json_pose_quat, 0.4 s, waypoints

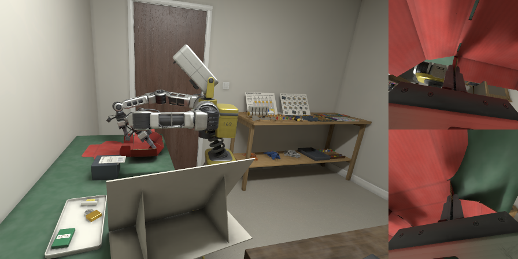R 547 -188 52, -23 -4 -97, 18 -98 0, 2. L 339 2 61, -58 -11 -80, 19 -98 0, 2. Base. Camera 157 1174 517, -4 -96 -28, -100 3 6
{"right": {"position": [0.547, -0.188, 0.052], "rotation": [0.012, 0.989, 0.090, -0.120], "gripper": 0.002}, "left": {"position": [0.339, 0.002, 0.061], "rotation": [0.031, 0.946, 0.089, -0.311], "gripper": 0.002}, "base": [0.000, 0.000, 0.000]}

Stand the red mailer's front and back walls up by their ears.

{"right": {"rotation": [0.011, 0.988, 0.092, -0.123], "gripper": 0.000}, "left": {"position": [0.341, 0.003, 0.072], "rotation": [0.027, 0.952, 0.080, -0.293], "gripper": 0.042}}
